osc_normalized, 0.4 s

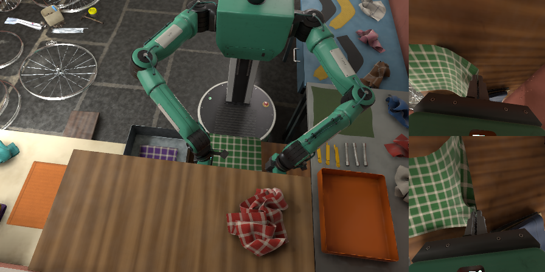R 742 -105 140, 24 28 -93, 97 -1 25, 3. L 740 116 142, 22 -38 -90, 97 0 24, 2. Base. Camera 1162 -67 1277, -46 -7 -88, -13 99 -1

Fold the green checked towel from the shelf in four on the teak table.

[0.000, 0.011, 0.004, 0.000, 0.000, 0.000, 0.91, 0.006, 0.009, -0.001, 0.000, 0.000, 0.000, 1.00, 0.000, 0.000, 0.000]
